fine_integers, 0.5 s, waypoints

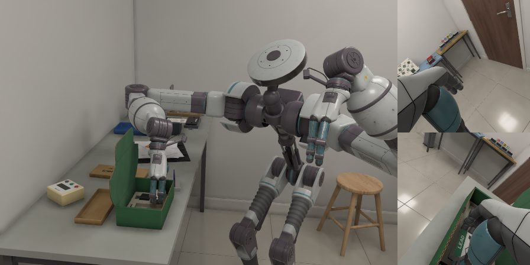R 636 -210 46, -11 -8 -99, 85 51 -14, 62, tips 22 17 153, 30 98 154, 6 99 154. L 648 381 378, 1 1 -100, -98 -18 -1, 119, tips 22 14 152, 30 -130 154, 6 -130 154. Base. Camera 1689 724 764, -77 -56 -32, -59 80 3
63570,-20955,4639,-15196,-26722,1899,6155,2161,1669,15341,3004,9850,15408,572,9877,15417,64801,38070,37849,-24063,20032,-37,11900,2151,1368,15189,2989,-12969,15356,579,-13018,15447,0,0,0

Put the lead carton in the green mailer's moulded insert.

63703,-20916,4639,-15194,-26720,1919,6307,2157,1644,15410,3010,9952,15417,572,9994,15429,64798,38068,37848,-24063,20032,-36,11900,2151,1368,15189,2989,-12969,15356,579,-13018,15447,3,6,2
